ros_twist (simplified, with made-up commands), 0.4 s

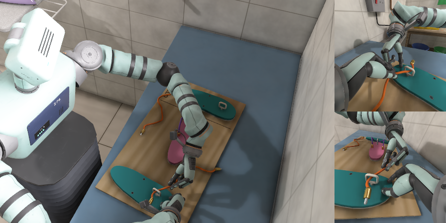R 564 5 838, -50 21 -84, 38 92 0, 10, tips 13 23 105, 13 56 106, 5 37 62. L 555 52 862, -43 -53 -73, -79 61 3, 0, tips 13 -33 106, 14 -47 106, 6 -38 53. Base. Camera 768 -415 1874, -29 56 -78, 87 49 3

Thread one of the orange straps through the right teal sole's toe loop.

right_twist: {linear: {x: 0.000, y: 0.000, z: 0.000}, angular: {x: 0.00, y: 0.00, z: 0.00}}
right_gripper: {position: 0.012}
right_thumb: {thumb_x: 0.000, thumb_y: 0.000, thumb_z: 0.000}
right_index: {index_x: 0.000, index_y: 0.000, index_z: 0.000}
right_middle: {middle_x: 0.000, middle_y: 0.000, middle_z: 0.000}
left_twist: {linear: {x: -0.046, y: -0.042, z: -0.018}, angular: {x: -0.15, y: -0.04, z: 0.51}}
left_gripper: {position: 0.000}
left_thumb: {thumb_x: 0.000, thumb_y: 0.000, thumb_z: 0.000}
left_index: {index_x: 0.000, index_y: 0.000, index_z: 0.000}
left_middle: {middle_x: 0.000, middle_y: 0.000, middle_z: 0.000}
cmd_vel: {linear: {x: 0.000, y: 0.000}, angular: {z: 0.000}}
